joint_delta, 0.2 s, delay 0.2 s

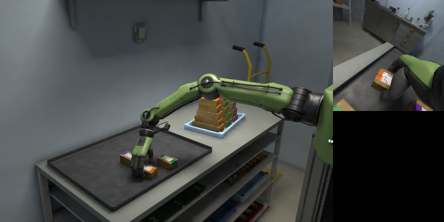R joints -52 101 53 52 96, 388 -627 790, -4 15 -99, 98 22 0, 56, tips 15 11 125, 21 83 126, 4 82 125, -13 82 121. Torso joints 564. Base. Camera 1140 128 1438, -71 -61 -34, -66 75 2

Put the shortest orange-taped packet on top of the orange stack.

R500500500500500491t500501500i500492500m500496500r500492500 B500500500
